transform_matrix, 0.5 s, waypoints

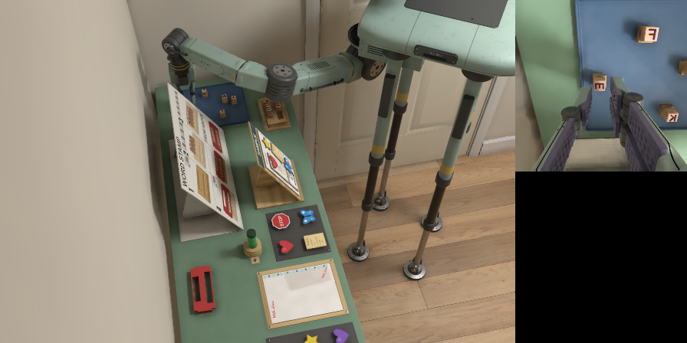R 761 308 872, -1 -1 -100, -82 -57 1, 21. Base. Camera -168 1501 2316, 30 -54 -79, -90 -43 -5
matrix: 0.574 -0.819 -0.008 0.761 -0.819 -0.574 -0.008 0.308 0.002 0.011 -1.000 0.872; gripper: 0.021
base: 0.000 0.000 0.000

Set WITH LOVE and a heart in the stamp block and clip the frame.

matrix: 0.574 -0.819 0.002 0.763 -0.819 -0.574 -0.001 0.308 0.002 -0.001 -1.000 0.836
